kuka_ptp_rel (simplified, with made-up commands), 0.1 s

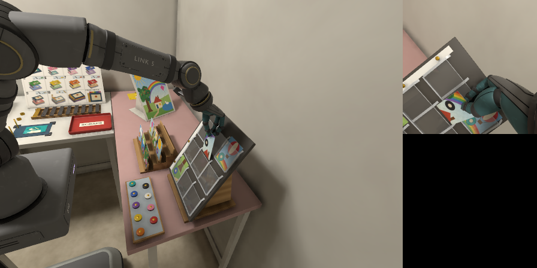R joints 33 28 40 87 -32 37 16, 599 -18 281, -2 -7 -100, 100 1 -2, 0, tips 13 34 104, 17 43 105, 4 42 105. Torso joints 580. Base. Camera 333 -450 611, 39 73 -56, 91 -40 11

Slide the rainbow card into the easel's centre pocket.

PTP_REL {A1 0.48, A2 -0.24, A3 0.15, A4 0.81, A5 0.24, A6 -0.89, A7 -0.47}
GRIP(0.6)
